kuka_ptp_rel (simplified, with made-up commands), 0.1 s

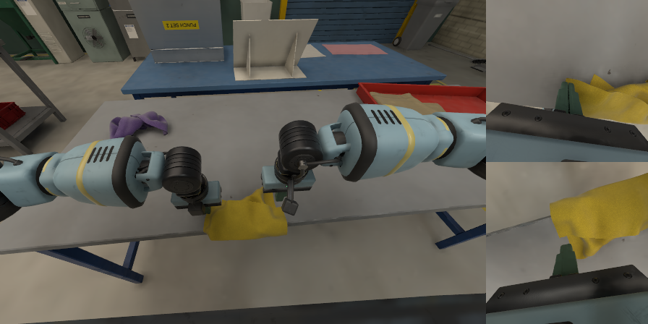R joints 120 34 -100 117 -99 81 83, 446 -118 61, 10 0 -100, -1 100 0, 0. L joints 109 32 -96 115 72 -80 86, 442 90 15, 10 -5 -99, 1 -100 5, 0. Torso joints 382. Base. Head -3 48. Camera 202 -4 483, 67 -3 -74, -5 -100 0

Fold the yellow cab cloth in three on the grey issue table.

R: PTP_REL {A1 -0.01, A2 0.67, A3 0.05, A4 0.39, A5 0.48, A6 -0.27, A7 -3.83}
R: GRIP(30.0)
L: PTP_REL {A1 0.95, A2 -0.60, A3 0.33, A4 0.13, A5 0.95, A6 -1.56, A7 0.43}
L: GRIP(30.3)
